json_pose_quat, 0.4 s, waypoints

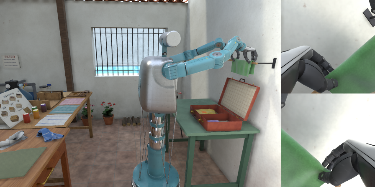R 711 -87 575, 38 0 -93, 93 0 38, 14, tips 15 30 125, 21 59 126, 4 60 126. L 713 102 574, 38 0 -93, -93 0 -38, 16, tips 15 -29 125, 21 -60 126, 4 -60 126. Base. Camera -266 -1324 682, 8 96 -27, 100 -9 0
{"right": {"position": [0.711, -0.087, 0.575], "rotation": [0.136, 0.694, 0.694, 0.136], "gripper": 0.014, "thumb": [0.015, 0.030, 0.125], "index": [0.021, 0.059, 0.126], "middle": [0.004, 0.060, 0.126]}, "left": {"position": [0.713, 0.102, 0.574], "rotation": [0.135, -0.693, 0.695, -0.138], "gripper": 0.016, "thumb": [0.015, -0.029, 0.125], "index": [0.021, -0.060, 0.126], "middle": [0.004, -0.060, 0.126]}, "base": [0.000, 0.000, 0.000]}

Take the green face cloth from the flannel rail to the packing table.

{"right": {"position": [0.712, -0.087, 0.577], "rotation": [0.136, 0.695, 0.693, 0.134], "gripper": 0.000, "thumb": [0.016, 0.045, 0.121], "index": [0.020, 0.049, 0.123], "middle": [0.004, 0.053, 0.123]}, "left": {"position": [0.713, 0.102, 0.575], "rotation": [0.135, -0.693, 0.695, -0.136], "gripper": 0.000, "thumb": [0.016, -0.045, 0.121], "index": [0.020, -0.048, 0.123], "middle": [0.004, -0.054, 0.124]}}
